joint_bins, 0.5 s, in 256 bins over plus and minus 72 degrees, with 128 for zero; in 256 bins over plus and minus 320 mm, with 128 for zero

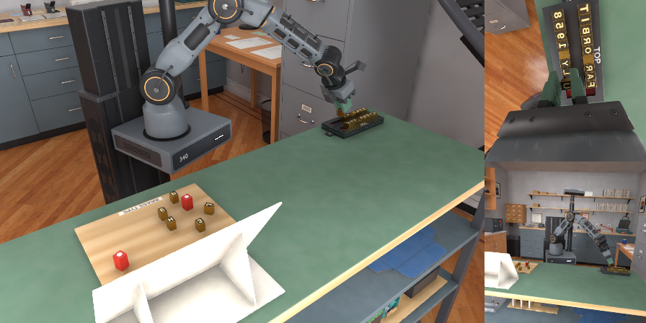R joints -35 36 89 33 35 118, 506 381 937, 14 48 -87, 96 -29 0, 19. Torso joints 469. Base. Camera 975 -764 1442, -53 67 -51, 79 61 -2

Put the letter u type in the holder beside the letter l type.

128 133 128 131 123 125 0 128 128 128 128
